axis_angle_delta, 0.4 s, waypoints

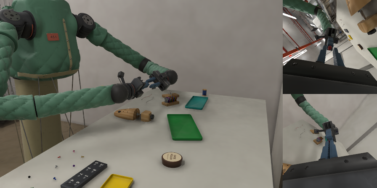R 701 94 174, 0 100 0, 64 0 77, 3. L 700 128 174, 0 -100 0, 78 0 -62, 22. Camera 1408 -907 459, -57 78 -26, 81 59 0

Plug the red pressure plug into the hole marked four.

right position: 0.0 0.0 0.0; gripper: 0.0
left position: 0.0 -0.7 -0.1; rotation: -0.12 0.07 0.99 0.5
